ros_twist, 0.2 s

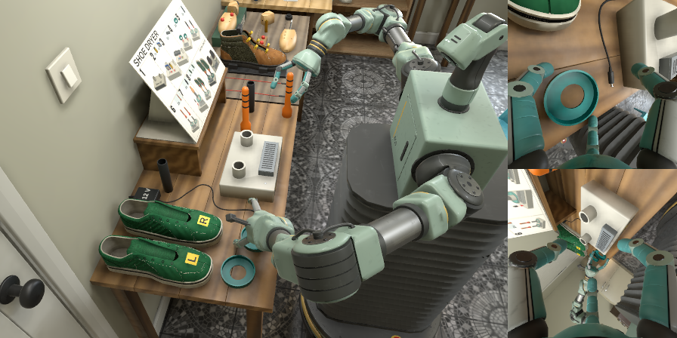R 415 -246 218, 46 58 -67, -89 29 -36, 85, tips 0 -51 147, 44 25 146, -44 25 147. L 455 147 37, 25 -59 -77, 30 -71 64, 124, tips 0 70 147, 61 -34 147, -61 -34 147. Base. Camera 370 772 951, 10 -67 -73, -99 -15 1

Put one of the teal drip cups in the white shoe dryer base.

right_twist: {linear: {x: 0.000, y: 0.000, z: 0.000}, angular: {x: 0.00, y: 0.00, z: 0.00}}
right_gripper: {position: 0.086}
right_thumb: {thumb_x: 0.000, thumb_y: 0.000, thumb_z: 0.000}
right_index: {index_x: 0.000, index_y: 0.000, index_z: 0.000}
right_middle: {middle_x: 0.000, middle_y: 0.000, middle_z: 0.000}
left_twist: {linear: {x: 0.000, y: 0.000, z: 0.000}, angular: {x: 0.00, y: 0.00, z: 0.00}}
left_gripper: {position: 0.114}
left_thumb: {thumb_x: 0.000, thumb_y: -0.045, thumb_z: 0.000}
left_index: {index_x: -0.040, index_y: 0.019, index_z: 0.003}
left_middle: {middle_x: 0.036, middle_y: 0.021, middle_z: 0.004}
cmd_vel: {linear: {x: 0.000, y: 0.000}, angular: {z: 0.00}}
